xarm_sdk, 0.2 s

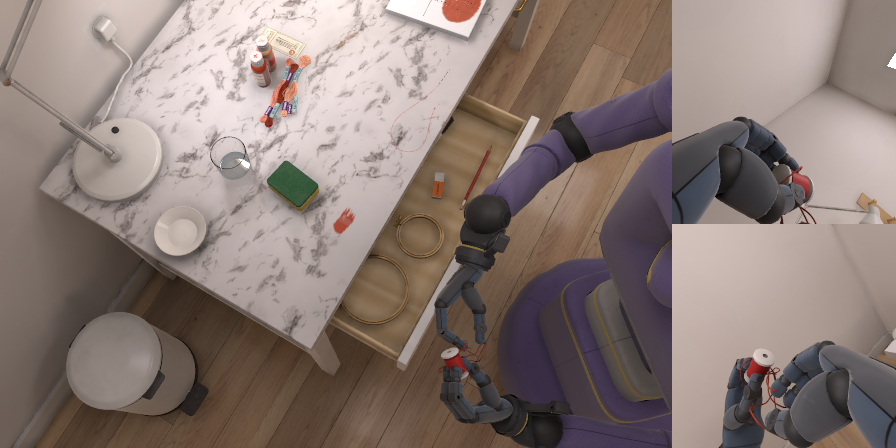R 496 -39 955, -8 97 -22, 99 5 -11, 13, tips 17 26 106, 26 55 106, 7 55 106. L 532 6 977, 24 -89 38, -84 -39 -38, 8, tips 20 -27 105, 26 -51 107, 7 -51 107. Camera 675 89 1976, -2 -34 -94, -97 25 -7
right.set_servo_cartesian([496.3, -38.8, 954.8, -152.9, -75.8, 66.7])
right.set_gripper_position(138)
right.move_thumb(17.0, 25.9, 105.9)
right.move_index(26.3, 54.9, 106.3)
right.move_middle(7.2, 54.9, 106.3)
left.set_servo_cartesian([532.5, 6.4, 977.5, -45.0, -57.2, 155.1])
left.set_gripper_position(83)
left.move_thumb(19.6, -27.0, 105.2)
left.move_index(26.3, -50.6, 106.6)
left.move_middle(7.2, -50.6, 106.6)

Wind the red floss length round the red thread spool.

right.set_servo_cartesian([479.8, -28.9, 988.6, -169.2, -68.7, 78.8])
right.set_gripper_position(133)
right.move_thumb(17.0, 25.8, 105.4)
right.move_index(26.3, 55.0, 106.4)
right.move_middle(7.2, 54.9, 106.1)
left.set_servo_cartesian([532.7, 6.6, 977.4, -45.0, -57.3, 155.1])
left.set_gripper_position(0)
left.move_thumb(18.6, -40.2, 101.1)
left.move_index(26.3, -40.8, 102.6)
left.move_middle(7.2, -44.8, 104.6)
